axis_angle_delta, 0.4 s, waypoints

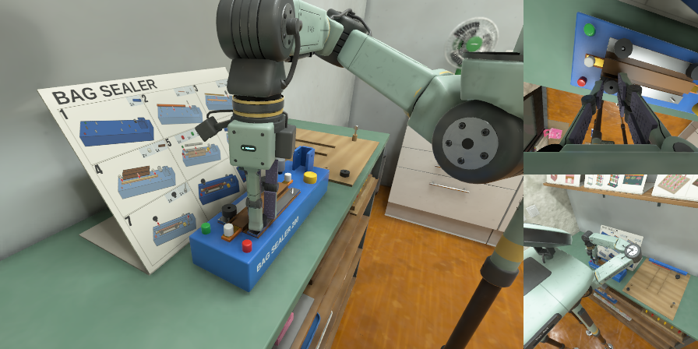R 496 175 92, 0 -1 -100, 26 -97 1, 22. Base. Camera 323 460 323, 46 -77 -45, -86 -51 0

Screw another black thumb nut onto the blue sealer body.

position: 0.1 -0.1 -0.3; rotation: 0.00 0.00 -1.00 56.1; gripper: 0.0
base: 0.0 0.0 0.0
